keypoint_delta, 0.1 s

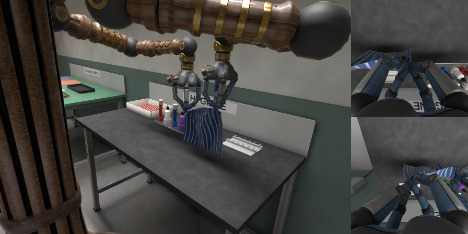R 185 245 866, 0 100 0, 2 0 100, 0, tips 0 0 179, 16 4 174, 3 10 169, -8 9 183. L 56 298 999, 0 100 0, -100 0 2, 0, tips 0 4 175, 12 -1 170, 0 -14 171, -14 -4 176. Base. Camera 529, 1 33 94, 100 -2 0

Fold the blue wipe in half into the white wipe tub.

R499500501500499500500499500t500532477i468495476m497481486r551491459 L499500501500500500500500500t500477482i481501486m500523484r536504472 B501558500
